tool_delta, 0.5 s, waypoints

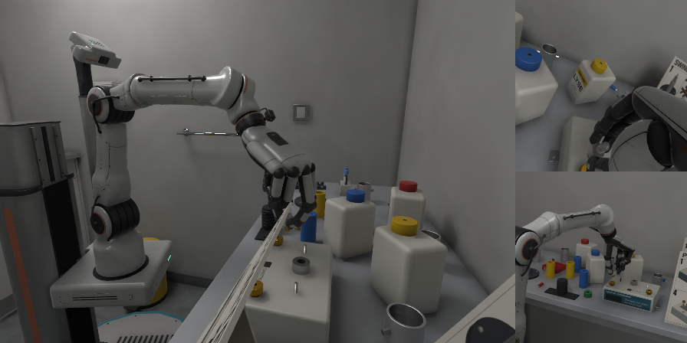R 61 226 543, 0 100 2, 76 1 -65, 16, tips 22 49 176, 33 86 178, 9 85 177, -14 60 80, -31 59 72. Base. Camera 1224, 0 23 97, 100 0 0

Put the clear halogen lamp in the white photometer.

R455556492499499543485t501510497i499494498m500495498r500500500l501499500 B500500500
